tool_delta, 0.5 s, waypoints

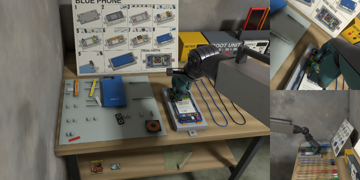R 180 561 630, -3 99 -15, -9 15 98, 1, tips 18 33 104, 19 61 103, 7 36 86, -9 31 79, -18 32 70. Base. Camera 588, 4 65 76, 100 -6 0

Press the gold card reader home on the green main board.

R502495474501500500502t500500500i499504503m499501500r500499500l500500501 B500500500
